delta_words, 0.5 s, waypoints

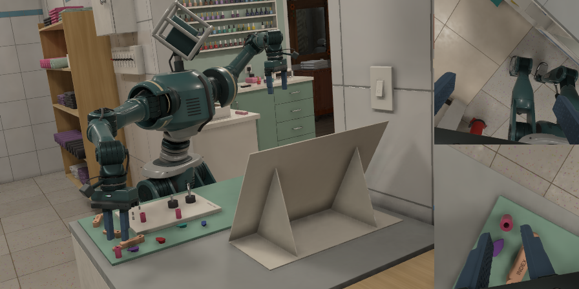R -301 465 1125, -4 99 -12, -94 0 35, 32. L 226 251 1996, 0 100 0, -58 0 -81, 110. Base. Camera 529, -2 22 97, 99 11 0

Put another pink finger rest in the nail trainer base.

R left 4 down 36 near 8 tipnear 1 L right 0 tipaway 0 B500500500
